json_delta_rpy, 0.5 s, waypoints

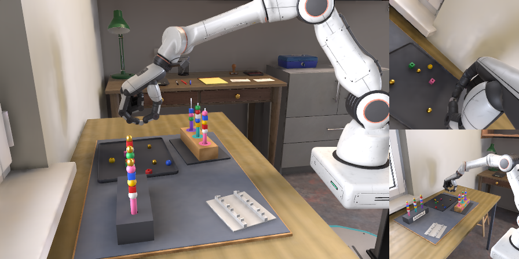R 777 -38 91, 2 -1 -100, 95 32 1, 0, tips 25 50 155, 26 81 157, 9 62 93, -14 58 83, -30 58 75. Base. Camera 623 981 427, -2 -94 -33, -100 2 0

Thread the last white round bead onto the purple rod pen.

{"arm": {"position": {"x": -102.0, "y": -26.3, "z": 70.5}, "rotation": {"roll": 0.3, "pitch": 0.7, "yaw": 1.7}, "thumb": {"thumb_x": 1.1, "thumb_y": 7.0, "thumb_z": -3.0}, "index": {"index_x": 1.0, "index_y": -6.0, "index_z": -2.9}, "middle": {"middle_x": 0.0, "middle_y": 1.4, "middle_z": -2.5}, "ring": {"ring_x": -0.8, "ring_y": 3.5, "ring_z": -3.2}, "little": {"little_x": 0.0, "little_y": 1.0, "little_z": -2.0}}, "base": {"forward": -0.1, "left": 0.0, "turn_left": 0.0}}
